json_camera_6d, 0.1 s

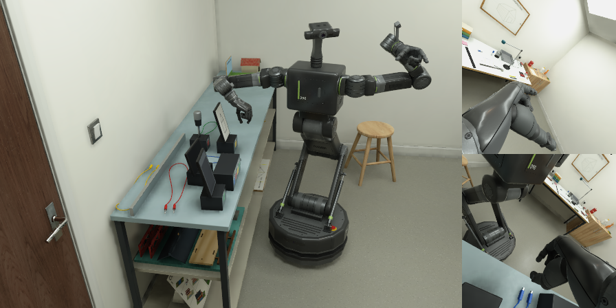R 74 -176 2147, 5 88 48, 97 7 -22, 12, tips 15 28 125, 15 65 125, 6 44 75, -10 40 66, -21 39 60. L 785 -407 1731, -37 60 -71, -93 -18 34, 72, tips 15 12 123, 15 -106 124, 6 -44 74, -10 -40 66, -21 -39 60. Base. Camera 1078, -5 -88 -47
{"right": {"position": [0.074, -0.176, 2.147], "rotation": [0.224, -0.473, 0.852, 0.974, 0.067, -0.218], "gripper": 0.012, "thumb": [0.015, 0.028, 0.125], "index": [0.015, 0.065, 0.125], "middle": [0.006, 0.044, 0.075], "ring": [-0.010, 0.040, 0.066], "little": [-0.021, 0.039, 0.060]}, "left": {"position": [0.785, -0.407, 1.731], "rotation": [-0.077, -0.780, -0.621, -0.925, -0.176, 0.336], "gripper": 0.072, "thumb": [0.015, 0.012, 0.123], "index": [0.015, -0.106, 0.124], "middle": [0.006, -0.044, 0.074], "ring": [-0.010, -0.040, 0.066], "little": [-0.021, -0.039, 0.060]}, "base": [0.000, 0.000, 0.000]}

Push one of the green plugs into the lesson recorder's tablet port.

{"right": {"position": [0.075, -0.181, 2.150], "rotation": [0.224, -0.469, 0.854, 0.973, 0.066, -0.219], "gripper": 0.012, "thumb": [0.015, 0.028, 0.125], "index": [0.015, 0.066, 0.125], "middle": [0.006, 0.044, 0.074], "ring": [-0.010, 0.041, 0.066], "little": [-0.021, 0.039, 0.060]}, "left": {"position": [0.784, -0.407, 1.731], "rotation": [-0.077, -0.780, -0.621, -0.925, -0.176, 0.336], "gripper": 0.071, "thumb": [0.015, 0.010, 0.124], "index": [0.015, -0.104, 0.124], "middle": [0.006, -0.044, 0.074], "ring": [-0.010, -0.041, 0.067], "little": [-0.021, -0.039, 0.060]}, "base": [0.000, 0.000, 0.000]}
